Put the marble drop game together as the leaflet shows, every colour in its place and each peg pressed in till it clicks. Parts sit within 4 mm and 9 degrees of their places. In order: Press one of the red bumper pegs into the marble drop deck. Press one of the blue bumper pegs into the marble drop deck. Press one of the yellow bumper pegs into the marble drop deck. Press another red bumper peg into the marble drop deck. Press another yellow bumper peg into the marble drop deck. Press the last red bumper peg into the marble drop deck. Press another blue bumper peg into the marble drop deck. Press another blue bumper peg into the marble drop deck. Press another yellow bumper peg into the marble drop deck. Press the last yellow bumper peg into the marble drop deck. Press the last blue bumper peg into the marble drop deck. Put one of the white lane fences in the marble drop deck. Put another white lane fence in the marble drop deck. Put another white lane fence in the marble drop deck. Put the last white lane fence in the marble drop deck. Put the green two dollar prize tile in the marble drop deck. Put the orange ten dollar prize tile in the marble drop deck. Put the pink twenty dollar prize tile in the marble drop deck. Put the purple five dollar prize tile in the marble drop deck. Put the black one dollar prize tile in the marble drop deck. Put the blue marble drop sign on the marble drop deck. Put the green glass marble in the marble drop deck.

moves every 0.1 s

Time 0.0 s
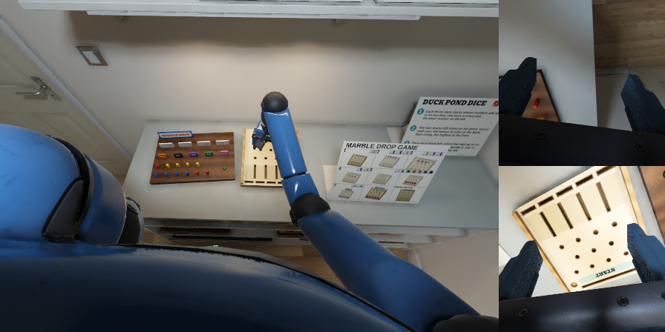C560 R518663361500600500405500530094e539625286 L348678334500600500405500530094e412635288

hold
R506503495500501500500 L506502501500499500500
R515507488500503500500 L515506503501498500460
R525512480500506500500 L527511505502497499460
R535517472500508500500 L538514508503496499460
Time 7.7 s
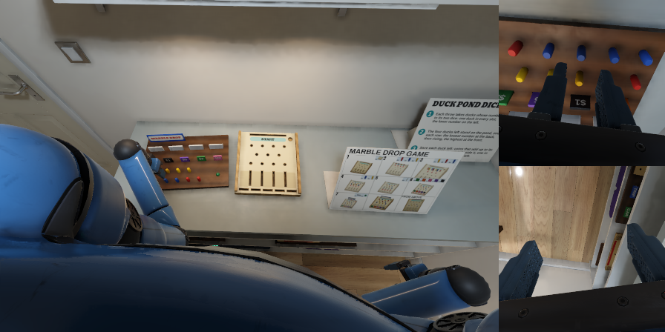C560 R619688247500600500470500595094e546649223 L407690347500599515400499505034e445649270

L549521510504494499500
L547519510504494500500
L536515508503495500500
L523510505502497499500
R500500500 L511505503
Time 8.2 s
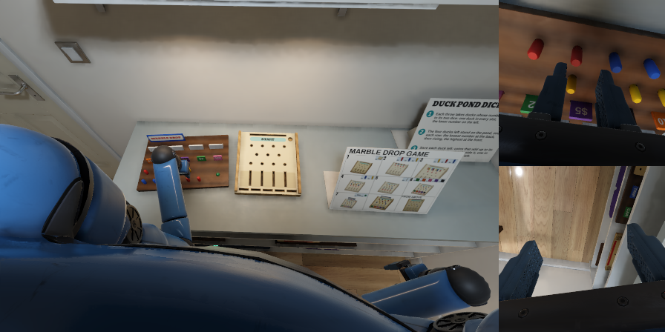C560 R619688247500600500470500595094e546649223 L428699351499598520400500495034e451650263

hold
L500500500
hold
L500500500
L501506500
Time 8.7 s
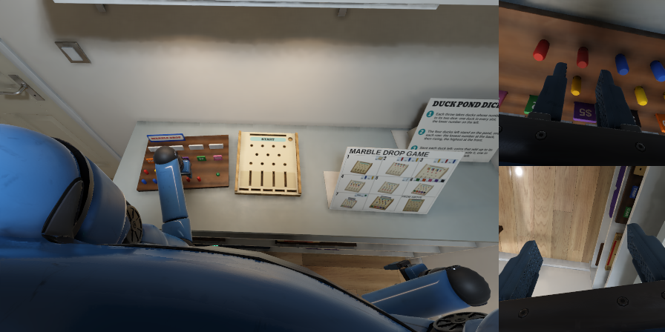C560 R619688247500600500470500595094e546649223 L429700352499598521400500495034e451650263

L500512500
L500516500501500500500
L500517500
L500515499
L500511500
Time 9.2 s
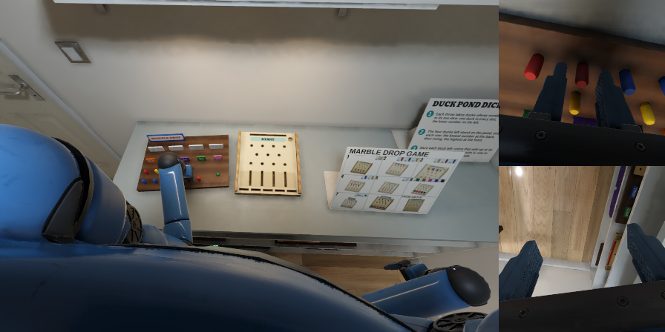C560 R620688247500600500470500595094e546649223 L429708351499598521400500495034e451650262

L500506500
hold
hold
L500500500500500500466
hold
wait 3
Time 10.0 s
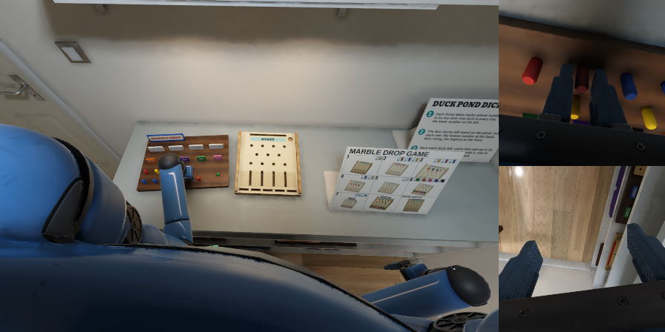C560 R620688247500600500470500595094e546649223 L429709352499598521400500495015e451650262

hold
hold
hold
L500493500
L501480500
L509471504
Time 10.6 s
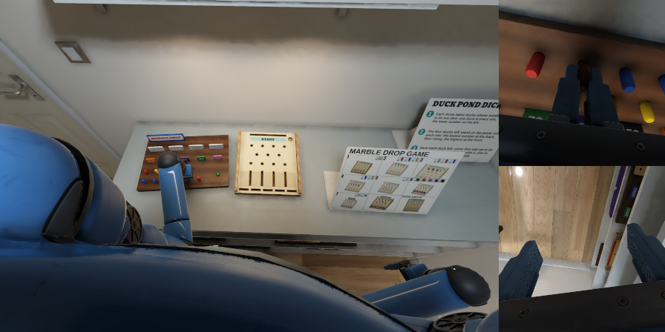C560 R620688246500600500470500595094e546649223 L429705352499598521400500495012e451650262

L523470513500501500500
L535475521500502500500
L543483527500502500500
L546490529
L548493529500502499500
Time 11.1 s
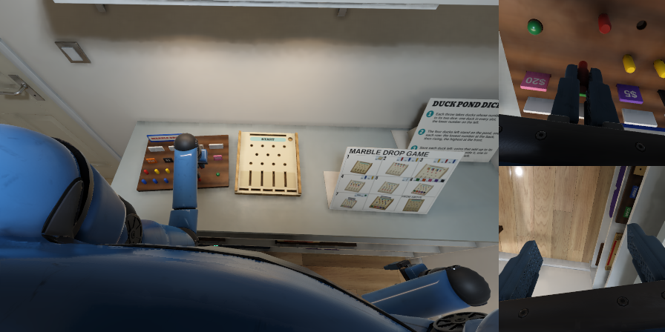C560 R620688247500600500470500595094e546649223 L448694363499598521400499497012e452649272

L548493528500502499500
L548493528500502500500
L547493528500502500500
L548492529500502499500
L547493529
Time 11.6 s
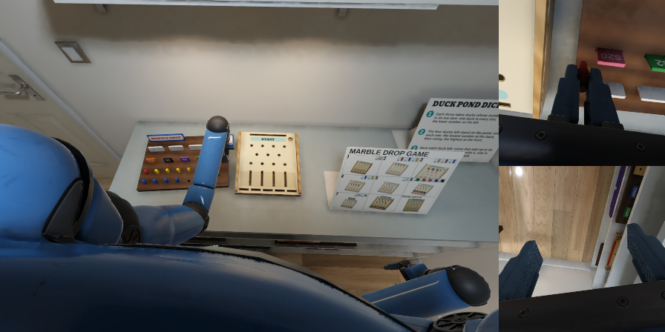C560 R620688247500600500470500595094e546649224 L475690379500598521400499501012e459644289

L547493529501502499500
L547494528
L547495527500502500500
L538500523500502500500
L524507515
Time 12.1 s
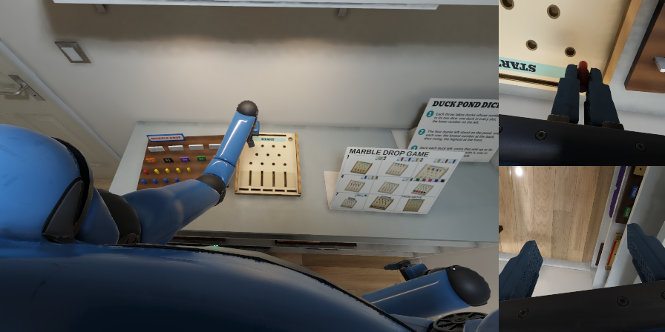C560 R619688247500600500470500595094e546649223 L500688394500598521400499504012e471634307

L511509507
L503505502
hold
hold
hold
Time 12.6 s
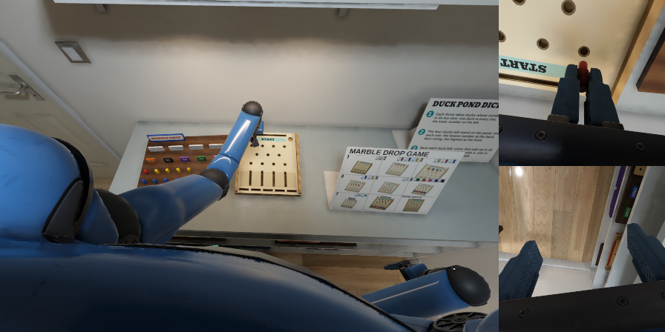C560 R620688247500600500470500595094e546649224 L503691395501598521400500504012e473632309

L499508501
L498516502
L498517502
L499514501
L500513500
